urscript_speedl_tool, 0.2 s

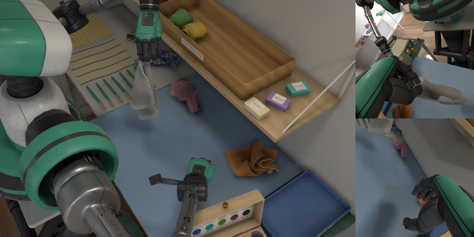R 60 899 550, 4 98 17, 23 -17 96, 52, tips 15 13 124, 21 80 125, 4 81 125, -13 81 121, -28 83 109. L -97 668 860, -1 100 0, 6 0 100, 1, tips 19 -42 123, 21 -59 125, 4 -58 124, -12 -54 122, -27 -56 109. Base. Camera 1092, 1 75 67, 100 -1 0

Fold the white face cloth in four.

speedl(in_tool([-0.001, 0.016, 0.005, -0.02, 0.08, 0.10]), a=5) # right
rq_move(117) # right
set_thumb([0.000, 0.000, 0.000]) # right
set_index([0.000, 0.000, 0.000]) # right
set_middle([0.000, 0.000, 0.000]) # right
set_ring([0.000, 0.000, 0.000]) # right
set_little([0.000, 0.000, 0.000]) # right
speedl(in_tool([0.000, 0.000, 0.000, 0.00, 0.00, 0.00]), a=5) # left
rq_move(255) # left
set_thumb([0.000, 0.000, 0.000]) # left
set_index([0.000, 0.000, 0.000]) # left
set_middle([0.000, 0.000, 0.000]) # left
set_ring([0.000, 0.000, 0.000]) # left
set_little([0.000, 0.000, 0.000]) # left
set_base([0.000, 0.000, 0.00])
